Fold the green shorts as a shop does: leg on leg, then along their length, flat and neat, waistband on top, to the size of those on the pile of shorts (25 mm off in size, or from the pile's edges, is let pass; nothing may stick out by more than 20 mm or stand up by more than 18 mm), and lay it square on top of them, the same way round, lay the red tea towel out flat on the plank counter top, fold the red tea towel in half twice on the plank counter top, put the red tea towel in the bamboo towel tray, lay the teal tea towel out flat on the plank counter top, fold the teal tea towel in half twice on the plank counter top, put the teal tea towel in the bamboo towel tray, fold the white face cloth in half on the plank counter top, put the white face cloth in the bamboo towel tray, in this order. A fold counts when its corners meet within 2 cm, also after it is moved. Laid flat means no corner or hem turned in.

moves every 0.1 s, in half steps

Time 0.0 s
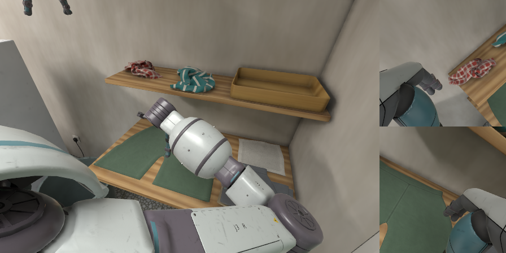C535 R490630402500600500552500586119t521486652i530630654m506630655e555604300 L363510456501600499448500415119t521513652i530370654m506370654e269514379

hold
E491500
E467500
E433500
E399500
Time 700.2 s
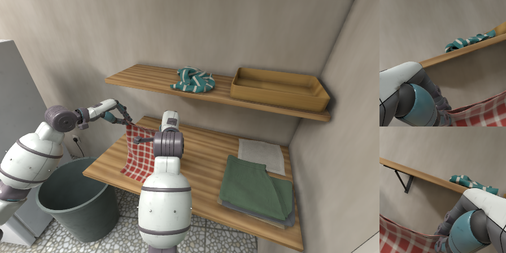C535 R480613407486579559519443580000t521547654i531565656m506564656e482653261 L431614424551578536465557426000t523453655i531436655m506439654e335652312

R515528542 L515528543
R514528540 L514528540
R512524534e510490511 L512524534
R509518526e513490508 L507518527
R506514517 L506514517
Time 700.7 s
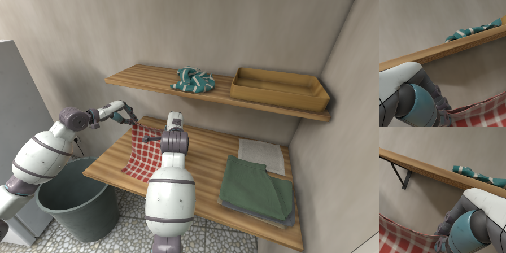C535 R484620417486579560519443580000t521547654i531565656m506564656e484650265 L435621434551578536465557426000t523453655i531436655m506439654e337650316

R503508508 L503506508
L501502502
R500498500
hold
hold
hold
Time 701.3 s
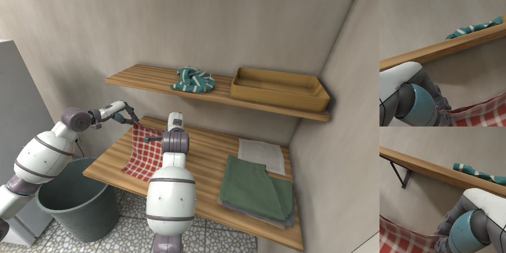C535 R484621418486579560519443580000t521547654i531565656m506564656e484650265 L435622435551578536465558426000t523453655i531436655m506439654e337650316

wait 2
R499492496 L499492496
R497484492498500501500 L497484492498500501500
R497476486 L495476487
R493470481498500501500 L493470481498500501500
R491464475498500501500 L491464475498500501500
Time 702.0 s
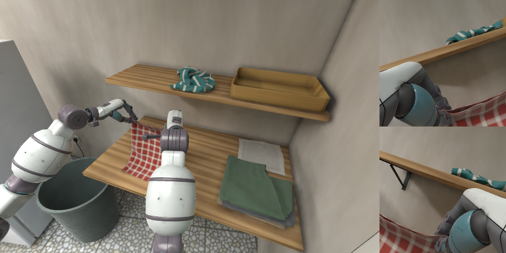C535 R483617415485579559519444580000t521547654i531565656m506564656e485650265 L434617432551578536465557426000t523453655i531436655m506439654e337650317

R491460474496500501500 L491460474496500501500
R492460471 L490460472
R489462470496500501500 L489462470
R489466468 L489466468496500501500
R489466468496500501500 L488468466
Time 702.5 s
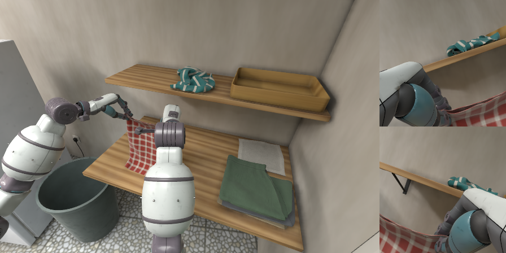C535 R480607408485581557520446582000t521547654i531565656m506564656e486649266 L431608425550580534464555424000t523453655i531436655m506439654e336649317

R488468466496500501500 L487466464496500501500
R487466464496498501500 L487468464494500502500
R487468462494498502500 L487468462
R488468460494500502500 L487470462496500501500
R486472460 L486472460494500502500
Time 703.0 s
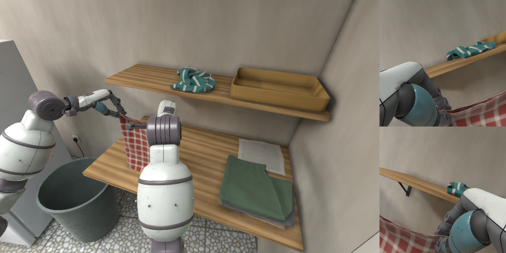C535 R477599398483582554520449584000t521547654i531565656m506564656e488648266 L428600415549581531464552422000t523453655i531436655m506439654e335649318

R485476458496500501500 L485474458
R485480458494500502500 L487478458494500502500
R485484458494500502500 L487484458
R485486458494500502500 L487486458494502502500
R485488457492498501500 L485490457492502503500
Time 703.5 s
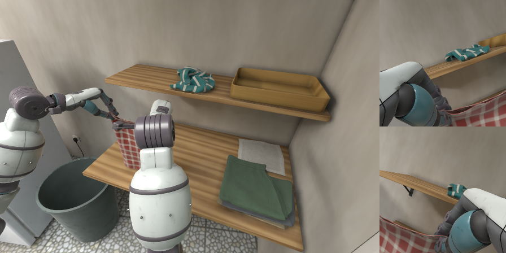C535 R473594387483584551522452585000t521547654i531565656m506564656e489649264 L424594404548583528463548421000t523453655i531436655m506439654e333649317

R484488455492498501500 L484490455491500503500
R484492455492500503500 L484494455492500503500e502504493
R486494454491500503500 L485494452492500503500
R486494454491500503500 L485496452492500503500
R484494455492500503500 L484494455492500503500
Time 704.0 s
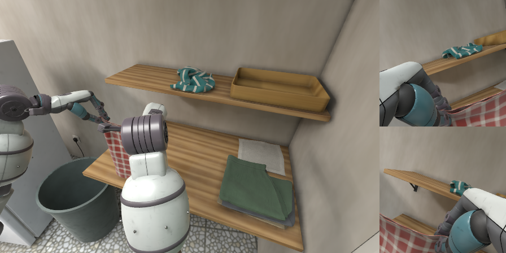C535 R469592375481587546522459588000t521547654i531565656m506564656e490649262 L420592392547586523462542418000t523453655i531436655m506439654e333650315

R482498453492500503500 L484500455492500503500
R483500451 L483500451492500503500
R483506451494498502500 L483506451
R484510455494498502500 L484510455494502502500
R487514462 L489516462
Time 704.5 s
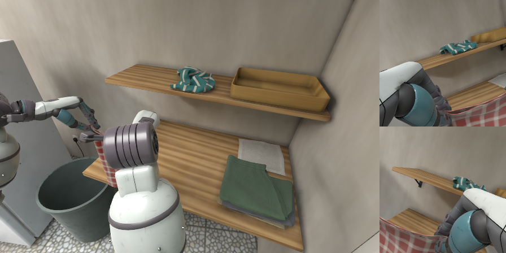C535 R465593362479588542522463590000t521547654i531565656m506564656e490651257 L416593379545587518462538416000t523453655i531436655m506439654e330652311

R491528474 L491528474500500500500
R495544480502500499500 L493542481503500501500
R496550489506500498500 L496550489504500501500
R498550494506500498500 L500550494506500498500
R499546498504500499500e476522445 L499546498506500498500
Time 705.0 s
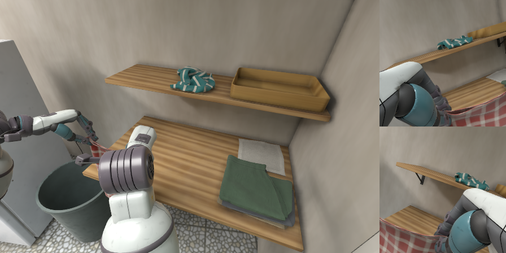C535 R463601358480588543522461589000t521547654i531565656m506564656e487657243 L414602375545587520462539416000t523453655i531436655m506439654e324658299

R500542500504500499500 L500540500504500499500
R500532500504500499500 L501532502504500499500
R500524500 L501524502
R501510502 L500512500
hold
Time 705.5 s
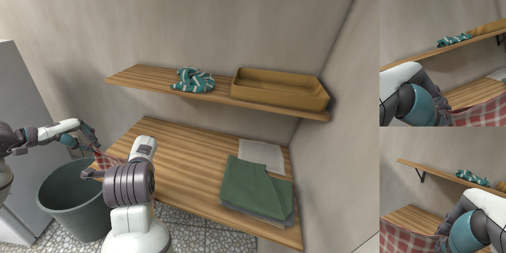C535 R463610358480587546522459588000t521547654i531565656m506564656e483659235 L414611375546586523462542418000t523453655i531436655m506439654e320660290

R500502500
hold
hold
hold
hold
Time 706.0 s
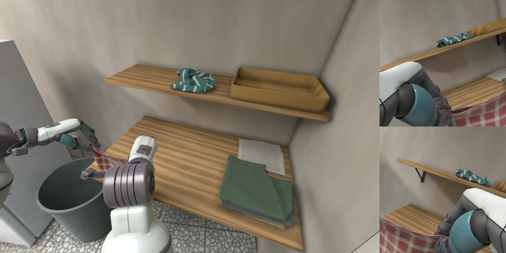C535 R463610358480587546522459588000t521547654i531565656m506564656e483660235 L414611375546586523462542418000t523453655i531436655m506439654e320660290

hold
hold
hold
hold
hold
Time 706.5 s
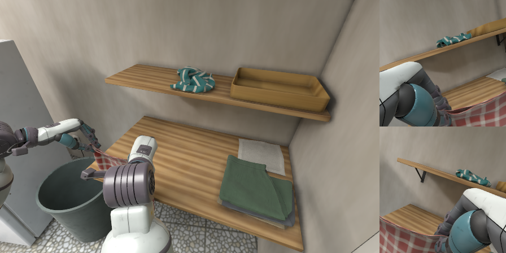C535 R463610358480587545522459588000t521547654i531565656m506564656e483660235 L414611375546586523462542418000t523453655i531436655m506439654e320660290

hold
hold
hold
hold
R503500508502500499500 L503500509
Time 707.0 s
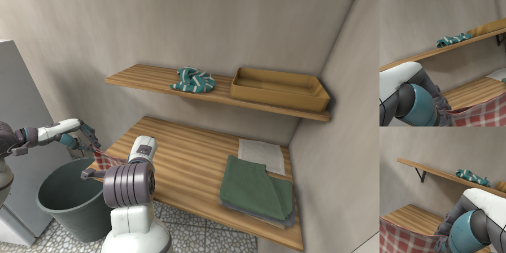C535 R463610358480587545522459588000t521547654i531565656m506564656e483660235 L414611375546586523462542418000t523453655i531436655m506439654e320660290

R507500519 L507500519502500499500
R511500530504500499500 L511500530504500499500
R513502538 L513502538504500499500
R516504545504500499500 L516504545504500499500
R518506551506500498500 L515506550504500499500
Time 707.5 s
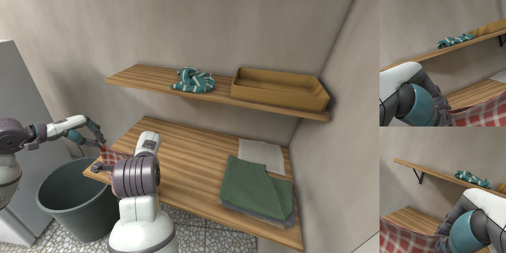C535 R466610366481586548521456587000t521547654i531565656m506564656e484659239 L417611383547585524462544419000t523453655i531436655m506439654e322659294

R516508552506500498500 L516506552505500496500
R516508552506500498500 L518508551506500498500
R517506549506500498500 L518508551506500498500
R517510549506500498500 L518508551506500498500
R517512549 L515512550506498498500
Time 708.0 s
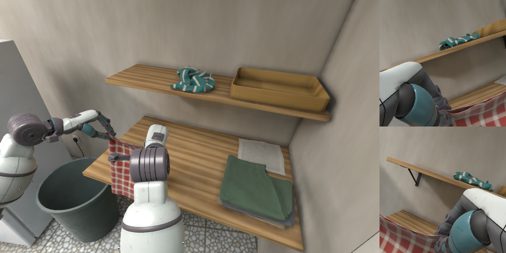C535 R471613379483584551520452586000t521547654i531565656m506564656e484657245 L422613396548583528463548421000t523453655i531436655m506439654e325657300

R518514551506502498500 L515514550506498498500e519498512
R517516549 L515516550e519498512
R517520547506500498500 L517520549504500499500
R517520549 L517520549506500498500
R517526547504500499500 L517524547506500498500
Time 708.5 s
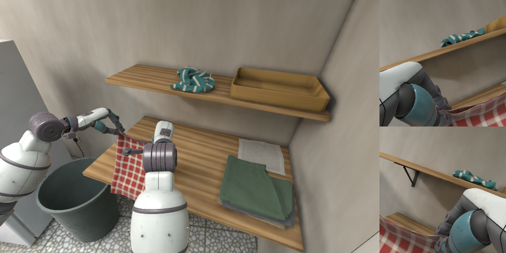C535 R475617392484583554520449584000t521547654i531565656m506563656e484656250 L426618409549581531463551422000t522453655i531436655m506439654e329656304

R515524548506500500500 L515524548
R516526545 L515526548503500497500
R516526545504500499500 L516524545506500498500
R516526545504502499500 L516526545
R516526545504502499500 L516526545504498499500
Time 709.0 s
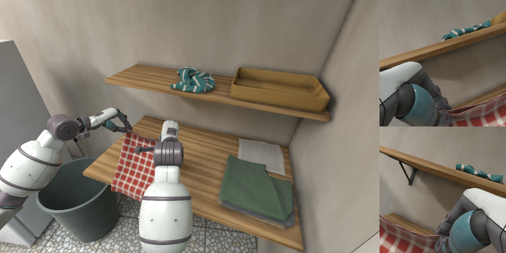C535 R479624405484581557520446582000t521547654i531565656m506563656e484654255 L431624422550580533464554424000t522453655i531436655m506439654e332655308

R516528545504500499500 L514528546
R515530543504500499500 L515528543504500499500
R515530542504500499500 L515528543
R511528538 L511530538502500499500
R512524534 L510526535
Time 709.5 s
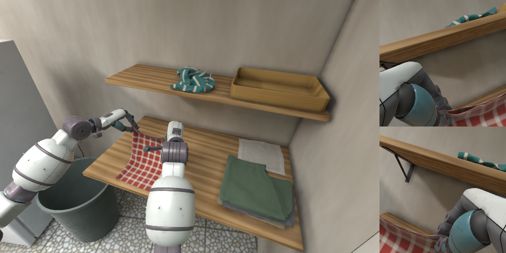C535 R483631416485580559519444581000t521547654i531565656m506563656e484652260 L435632433551579535464556425000t522453655i531436655m506439654e335652312

R509522526502500499500 L509520526504500499500
R507516519 L506514517
L503508508
R501500502
L500500500
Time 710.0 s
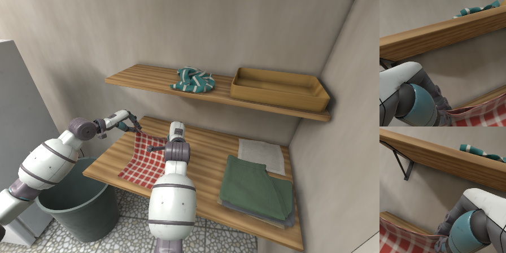C535 R485634420485579559519443580000t521547654i531565656m506563656e484651262 L436635437551578536465557426000t522453655i531436655m506439654e336652314

hold
hold
hold
hold
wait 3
R502504506 L502504506
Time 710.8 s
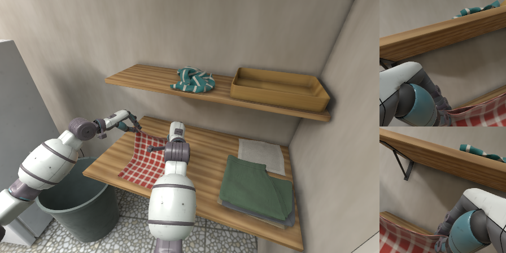C535 R485634420485579559519443580000t521547654i531565656m506563656e484651262 L436635437551578536465558426000t522453655i531436655m506439654e336652314

R504510511 L504510511
R506518517 L506518517
R508522523 L508522523
R509526526 L509526526
R510530528 L511528530
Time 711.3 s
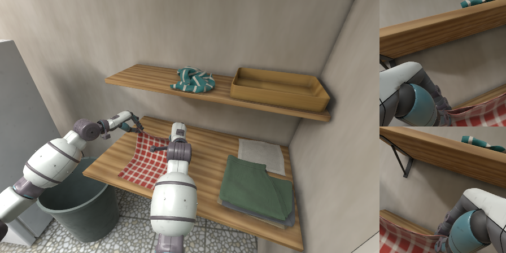C535 R486639425485579559519443580000t521547654i531565656m506563656e484650265 L438640442551578536465557426000t522453655i531436655m506439654e337650316

R510534528 L509532531
R511532530 L509532531
R511532530 L510532528
R510532528 L510534528
R510534528 L510532528498498501500
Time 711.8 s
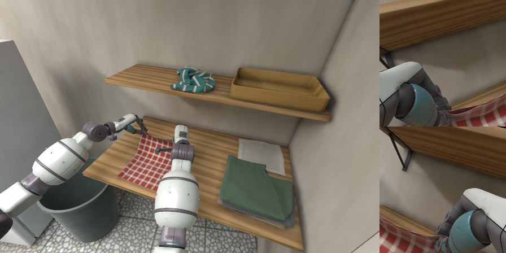C535 R489647432485579559519444580000t521547654i531565656m506563656e485648269 L440647449551578536464557426000t522453655i531436655m506439654e339648320

R510532528 L511530530
R510534528498500501500 L510532528498500501500
R510534528 L508536529498500501500
R510532528498500501500 L508534529498500501500
R507534527496500501500 L510534528497500499500
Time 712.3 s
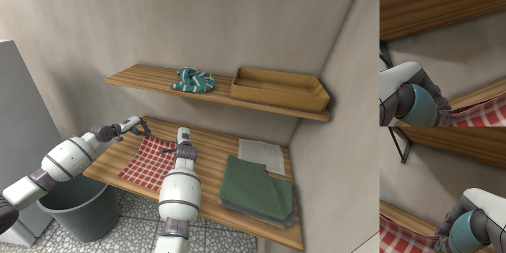C535 R492656440485580558519445581000t521547654i531565656m506563656e486644275 L443657457550579535464556425000t522453655i531436655m506439654e342644326

R509534526 L509534526496500501500
R509536525496502501500 L509536525496500501500
R509542520 L508540523496500501500
R505540521496500501500 L507540521496500501500
R507534521496500499500 L507532521496498501500
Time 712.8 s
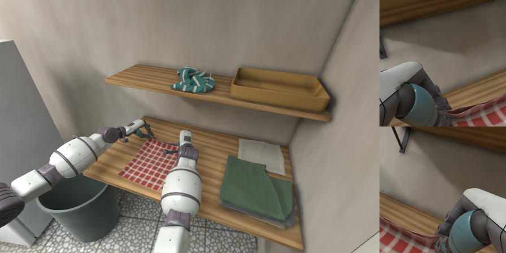C535 R494667446484582556520448583000t521547654i531565656m506563656e486640281 L445667463550581532464553423000t522453655i531436655m506439654e345639332

R510520522 L507522521
R508512518498500501500 L507514519498500501500
R507508514 L504506518
R503502509 L502502512
hold
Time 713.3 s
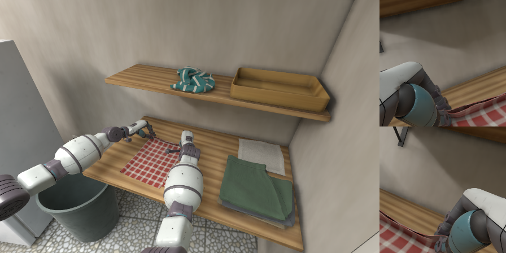C535 R495670451483582554520449584000t521547654i531565656m506563656e487635287 L447670468550581531464552422000t523453655i531436655m506439654e348634336

hold
hold
R500498500
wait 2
R499498503
hold
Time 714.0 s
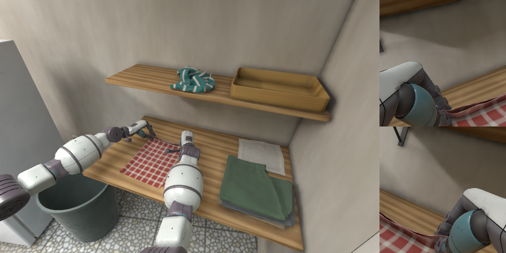C535 R495670451484582554520449584000t521547654i531565656m506563656e487635287 L447671468549581531464552422000t523453655i531436655m506439654e348634336

hold
hold
hold
R498494494 L498492494
R496484489502500499500 L496484489502500499500
R494472483504500499500 L494474483504500499500
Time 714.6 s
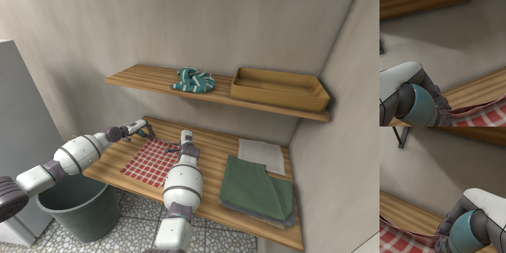C535 R495667450484582555520448583000t521547654i531565656m506563656e487636286 L446668467550581532464552423000t522453655i531436655m506439654e347636335

R493466479504500499500 L493466479504500499500
R491460475506500498500 L491458475506500498500
R491454474506500498500 L491452474506500498500
R491452474506500498500 L491452474506500498500
R491448475508500497500 L493448475508500497500
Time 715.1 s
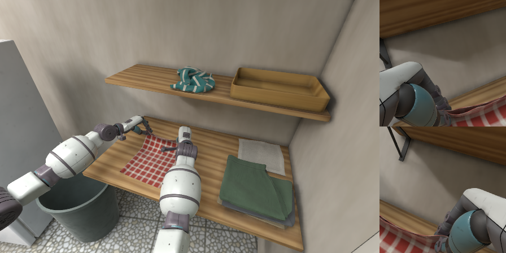C535 R493656443486579559519444580000t521547654i531565656m506563656e486642279 L444657460551578536465557425000t522453655i531436655m506439654e344641329

R491452475509500497500 L491452475509500497500
R491452475511500496500 L491450475511500496500
R492450477511500496500 L493450475511500496500
R492448477513498495500 L493448475513500495500
R492450477513498495500 L491450475513502495500
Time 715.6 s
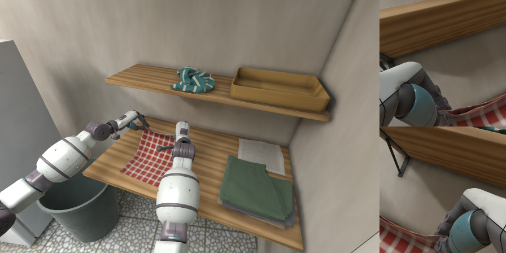C535 R491643437488573567517435574000t521547654i531565656m506563655e485646272 L442643454553572544467565432000t522453655i531436655m506439654e340646323

R493450479514500497500 L492452477513502495500
R493448481514500497500 L493448481513500495500
R492450482511500496500 L493450481513500495500
R494448483513500495500 L496446482513500495500
R495446485515500495500 L495446485515500495500
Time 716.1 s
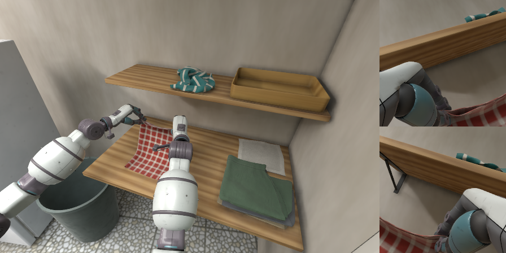C535 R489628433491565575514426566000t521547654i531565656m506563655e485649267 L440629450556565552470574440000t522453655i531436655m506439654e337648319

R495450485517500494500 L495450485516500492500
R495448487519500493500 L495450485516500492500
R495448487519500493500 L495448487517500494500
R496446489517500494500 L496444489519500493500
R497446492518498496500 L499446490519500493500
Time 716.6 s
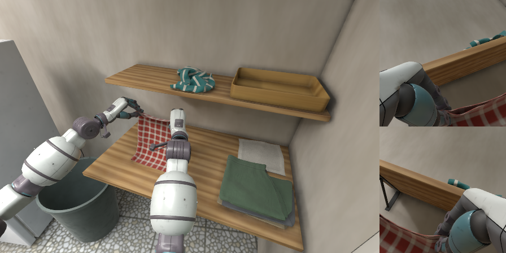C535 R488614430495553584510416554000t521547654i531565656m506563655e485650265 L439615447559552561475584453000t522453655i531436655m506439654e335649317

R498446494518498496500 L500448494517500494500
R499446498515500495500 L501446497515502495500
R500448500513500495500 L499446498513502495500
R498448501511500496500 L498450501511500496500
R500456500509500497500 L498458501509500497500
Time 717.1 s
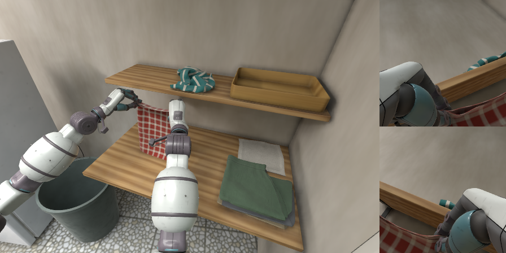C535 R488600429496543590506410543000t521547654i531565656m506563655e487648266 L439601446561542567478590463000t522453655i531436655m506439654e333648320

R501466502508500497500 L501466502508500497500
R501478502506500498500 L501476502506500498500
R501488502 L503486501
L500494500
hold
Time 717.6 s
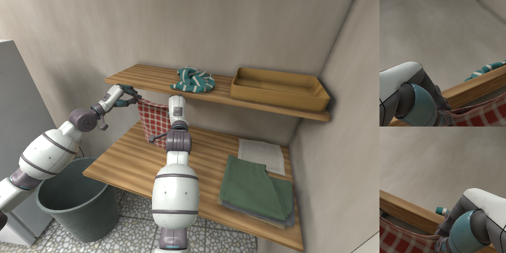C535 R488596430497540592505409540000t521547654i531565656m506563655e488647267 L439596447562539568479592466000t522453655i531436655m506439654e334646321

hold
hold
hold
hold
hold
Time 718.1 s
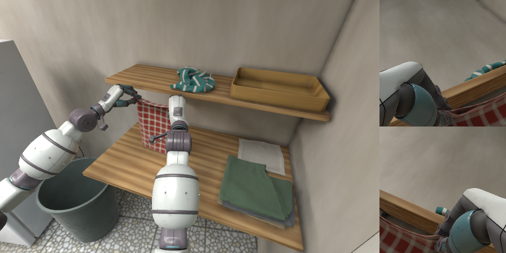C535 R488596430497540592505409540000t521547654i531565656m506563655e488647267 L439597447562539568479592466000t522453655i531436655m506439654e333646321

hold
hold
hold
hold
hold
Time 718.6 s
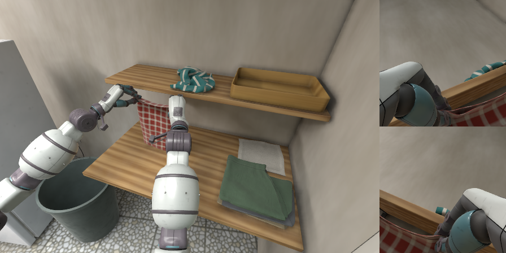C535 R488596430497540592505409540000t521547654i531565656m506563655e488647267 L439597447562539568479592466000t522453655i531436655m506439654e333646321

hold
hold
hold
hold
hold
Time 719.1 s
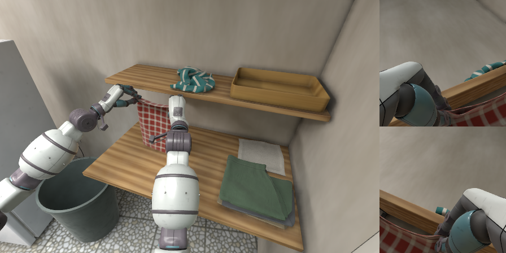C535 R488596430497540592505409540000t521547654i531565656m506563655e488647267 L439597447562539568479592466000t522453655i531436655m506439654e333646321

hold
hold
hold
hold
hold
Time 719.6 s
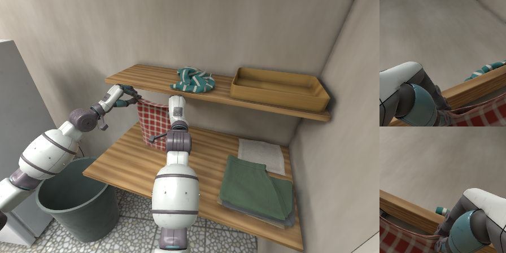C535 R488596430497540592505409540000t521547654i531565656m506563655e488647267 L439597447562539568479592466000t522453655i531436655m506439654e333646321

hold
R498506494498500501500 L498506494496500501500
R496512489492500503500 L496512489492500503500e511512483
R493516481487500505500e478514491 L493516481487500505500
R491516474481500507500e474516492 L491518475481500507500
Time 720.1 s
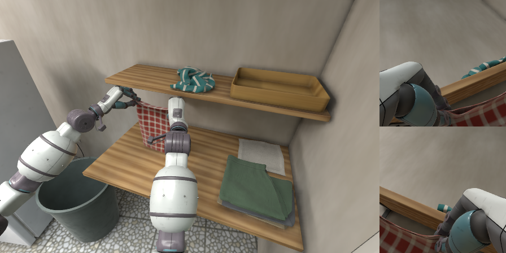C535 R487598427496546589507411546000t521547654i531565656m506563655e486649266 L438599444561545565477589460000t522453655i531436655m506439654e335648319

R489516468475500509500 L489518468475500509500
R487514464474500509500 L487516464474500509500
R486514460472500510500e501502491 L487514462472500510500e500506489
R485520458470500511500e523496486 L488520460470500511500e482500498
R488520460471500508500e526494489 L486520460472498510500e479498501
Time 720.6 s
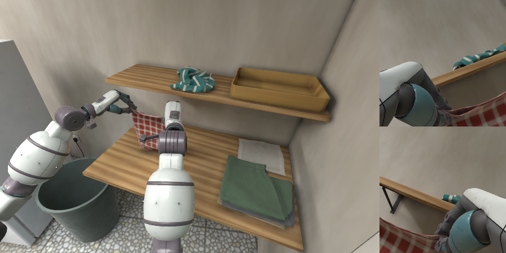C535 R483604416491565575514426566000t521547654i531565656m506563655e485651263 L435605434557564551470574440000t522453655i531436655m506439654e336651315

R488522460471500508500e514498493 L486520460472498510500e489500500
R487524462472500510500e508498497 L486524460472500510500e496500499
R487522462472500510500e506498498 L487524462472500510500
R487526462474500509500 L487528464474500509500
R487528462475500507500 L487528464475500509500
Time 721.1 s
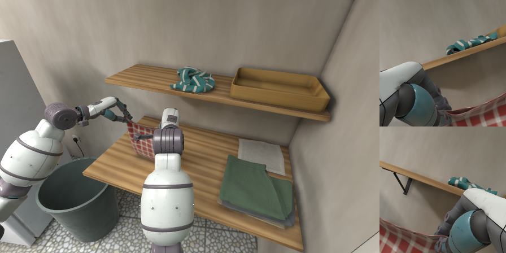C535 R479611406485580558520445581000t521547654i531565656m506563656e486651261 L431612423551579535465555424000t522453655i531436655m506439654e335651314

R487530464477500506500 L487530464477500508500
R488528466479500507500 L487530464479502507500
R490532465479500507500 L488534466479502507500
R491534467479498507500 L489534468479500507500
R489536468479498507500 L491534469479500507500
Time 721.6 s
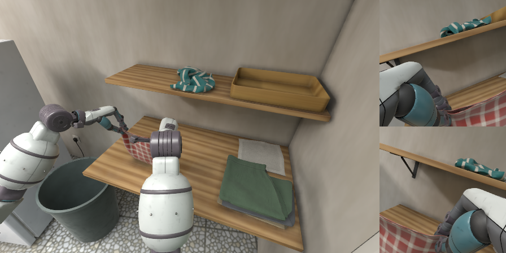C535 R476620396479588542522462590000t521547654i531565656m506563656e487651259 L427621413546587519462538416000t522453655i531436655m506439654e332652312

R489538470479500507500 L491536469479500507500
R490538472479500505500 L490540472479500507500
R491538474479500505500 L491540474481500507500
R492538477481500507500 L492538477483500506500
R493536481485500505500 L493534481485500505500
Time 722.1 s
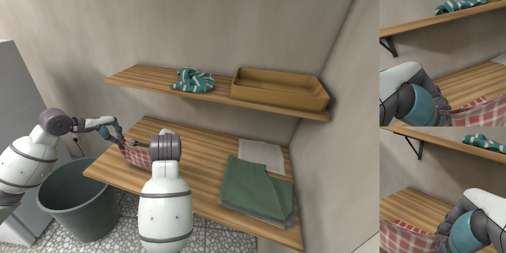C535 R473630389474593527524479595000t521547654i531565656m506563656e487652256 L425631405541591504460522411000t522453655i531436655m506439654e331654309

R495528485489500504500 L495528487487500507500
R497518491491500503500 L497520491491500503500
R498510494 L498510494
L499502498498500501500
hold
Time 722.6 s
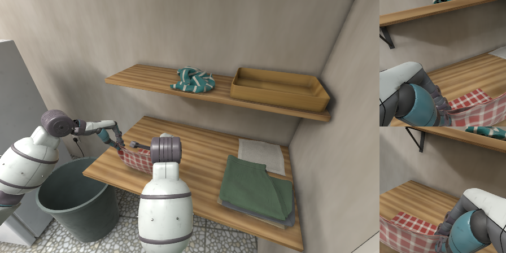C535 R473634386472594522525485596000t521547654i531565656m506563656e487653255 L424635403539592499460516410000t522453655i531436655m506439654e330654309

hold
hold
hold
L500500500
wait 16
R498506494502500499500 L498506494502500499500
R495514487506500498500 L495514487506500498500
R495524479509500497500 L492524477509500497500
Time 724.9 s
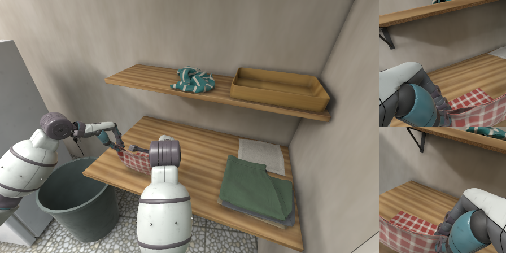C535 R472636385473593524524482595000t521547654i531565656m506563656e486654253 L424637402539592501460518410000t522453655i531436655m506439654e329655307

R493528473513500495500 L490528472513500495500
R489534468515500495500 L489536468515500495500
R486540465517500494500 L488540466517502494500
R487542464517500494500 L487542464517502494500
R487542464517500494500 L487540464517500494500
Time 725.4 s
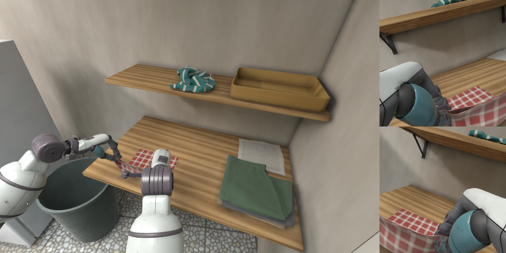C535 R470645377478590537523468592000t521547654i531565656m506563655e482660235 L421646394544589514461533414000t522453655i531436655m506439654e321661290

R488540466517500494500 L490540465517500494500
R488542466520500495500 L491542467519500493500
R489542468523500494500 L491544467523500492500
R488542466526500491500 L490544465526500491500
R488542466528500490500 L490542465528500490500
